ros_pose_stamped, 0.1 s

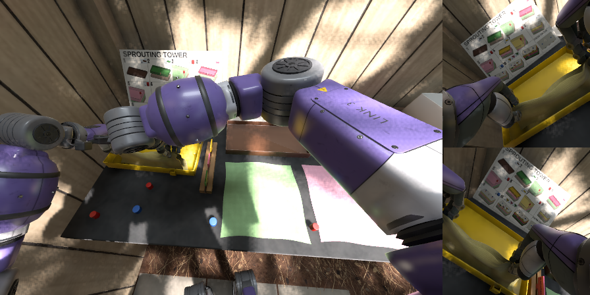R 494 86 99, 0 0 -100, 95 -31 0, 2, tips 15 30 124, 21 45 124, 5 48 125, -12 47 122. L 541 257 84, 1 0 -100, -95 31 -1, 2, tips 15 -43 121, 21 -58 124, 4 -61 124, -13 -57 122. Base. Camera 169 -16 482, 61 -13 -78, -21 -98 0
right_pose: {position: {x: 0.4942, y: 0.0864, z: 0.0990}, orientation: {x: 0.809, y: 0.587, z: 0.002, w: 0.001}}
right_gripper: {position: 0.0017}
right_thumb: {thumb_x: 0.0151, thumb_y: 0.0299, thumb_z: 0.1240}
right_index: {index_x: 0.0205, index_y: 0.0453, index_z: 0.1239}
right_middle: {middle_x: 0.0046, middle_y: 0.0478, middle_z: 0.1253}
right_ring: {ring_x: -0.0122, ring_y: 0.0466, ring_z: 0.1220}
left_pose: {position: {x: 0.5412, y: 0.2573, z: 0.0837}, orientation: {x: -0.586, y: 0.810, z: -0.002, w: 0.003}}
left_gripper: {position: 0.0016}
left_thumb: {thumb_x: 0.0154, thumb_y: -0.0429, thumb_z: 0.1215}
left_index: {index_x: 0.0210, index_y: -0.0580, index_z: 0.1240}
left_middle: {middle_x: 0.0044, middle_y: -0.0610, middle_z: 0.1241}
left_ring: {ring_x: -0.0128, ring_y: -0.0571, ring_z: 0.1218}
base: {forward: 0.0000, left: 0.0000, turn_left: 0.000}

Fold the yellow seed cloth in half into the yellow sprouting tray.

right_pose: {position: {x: 0.4994, y: 0.0847, z: 0.0953}, orientation: {x: 0.809, y: 0.587, z: 0.003, w: 0.002}}
right_gripper: {position: 0.0001}
right_thumb: {thumb_x: 0.0163, thumb_y: 0.0395, thumb_z: 0.1220}
right_index: {index_x: 0.0200, index_y: 0.0405, index_z: 0.1222}
right_middle: {middle_x: 0.0047, middle_y: 0.0452, middle_z: 0.1239}
right_ring: {ring_x: -0.0122, ring_y: 0.0465, ring_z: 0.1220}
left_pose: {position: {x: 0.5455, y: 0.2566, z: 0.0808}, orientation: {x: -0.587, y: 0.810, z: -0.002, w: 0.003}}
left_gripper: {position: 0.0000}
left_thumb: {thumb_x: 0.0155, thumb_y: -0.0442, thumb_z: 0.1210}
left_index: {index_x: 0.0209, index_y: -0.0569, index_z: 0.1236}
left_middle: {middle_x: 0.0044, middle_y: -0.0607, middle_z: 0.1236}
left_ring: {ring_x: -0.0128, ring_y: -0.0570, ring_z: 0.1218}
